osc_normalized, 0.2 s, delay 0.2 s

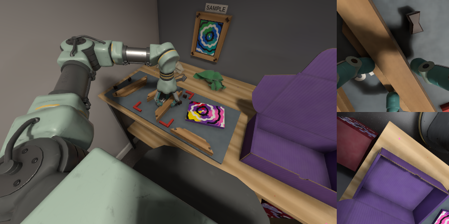R 318 -403 293, 0 0 -100, 0 100 0, 142, tips 0 -82 147, 71 41 147, -71 41 147. L 477 254 40, 0 0 -100, -9 -100 0, 50, tips 0 33 147, 29 -17 147, -29 -17 147. Base. Head 29 50. Camera 92 36 491, 56 31 -77, 48 -88 0

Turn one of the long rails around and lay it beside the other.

[0.000, 0.000, 0.000, 0.000, 0.000, 0.000, -1.00, 0.000, 0.000, 0.000, 0.000, 0.000, 0.000, 0.000, 0.000, 0.000, 0.000, 0.000, 0.000, 0.000, 0.000, 0.000, 0.66, 0.000, -0.016, -0.015, -0.031, 0.022, -0.016, 0.031, 0.023, -0.016, 0.000, 0.000, 0.000, 0.000, 0.000]
